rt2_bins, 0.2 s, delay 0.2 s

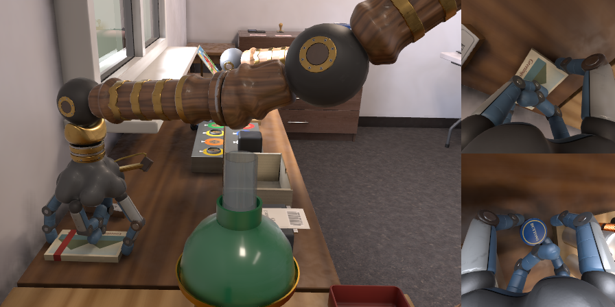R 890 -492 18, 42 -28 -86, -54 -84 0, 56, tips 0 -51 179, 47 0 179, 1 25 179, 26 0 113. L 822 299 17, 0 0 -100, -100 -8 0, 137, tips 0 59 178, -14 0 153, 0 -98 179, 26 0 113. Base. Camera 367 916 494, 27 -89 -37, -95 -30 2

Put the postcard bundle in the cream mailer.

0 128 128 128 128 128 128 207 128 136 126 128 128 128 127 128 130 128 128 128 128 128 128 128 128 128 95 128 128 128 128 128 128 128 128 128 128 128 128 128 128 128
